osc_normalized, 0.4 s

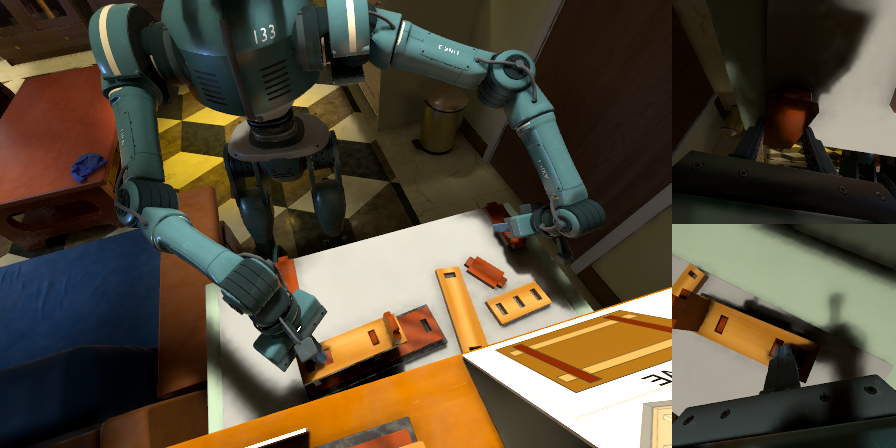R 590 95 137, 28 33 -90, 77 -63 1, 0. L 306 585 36, -52 -8 -85, 12 -99 2, 49. Base. Camera 710 155 705, -57 -1 -82, 8 99 -7

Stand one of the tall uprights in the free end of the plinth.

[0.000, 0.000, 0.000, 0.000, 0.000, 0.000, 1.00, 0.148, -0.156, 0.230, -0.171, -0.272, -0.218, 0.28, 0.000, 0.000, 0.000]
